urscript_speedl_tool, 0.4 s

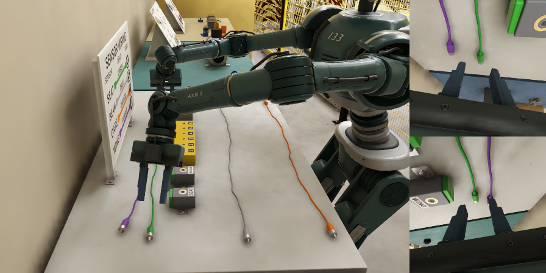R -148 500 1347, -10 82 56, -99 -2 -14, 35. L -115 498 684, -12 82 -56, 98 0 -21, 40. Base. Camera 568, 0 45 89, 100 0 0

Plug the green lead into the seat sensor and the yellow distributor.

speedl(in_tool([0.000, 0.000, 0.000, 0.00, 0.00, 0.00]), a=5) # right
rq_move(173) # right
speedl(in_tool([0.003, 0.020, -0.005, 0.00, 0.02, 0.00]), a=5) # left
rq_move(162) # left
set_base([0.000, 0.000, 0.000])
